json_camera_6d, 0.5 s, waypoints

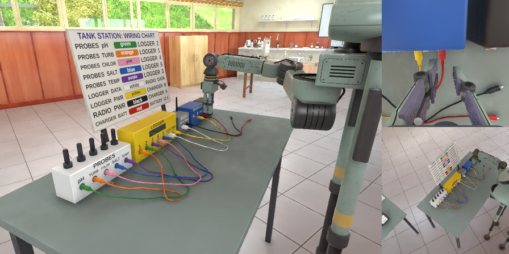R 95 -92 1319, -2 94 35, 50 -30 82, 25. Base. Camera 436, 0 -94 -34
{"arm": {"position": [0.095, -0.092, 1.319], "rotation": [-0.868, -0.192, 0.459, 0.497, -0.298, 0.815], "gripper": 0.025}, "base": [0.000, 0.000, 0.000]}

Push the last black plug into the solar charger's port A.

{"arm": {"position": [0.165, -0.112, 1.343], "rotation": [-0.384, -0.322, 0.865, 0.923, -0.133, 0.360], "gripper": 0.056}, "base": [0.000, 0.000, 0.000]}
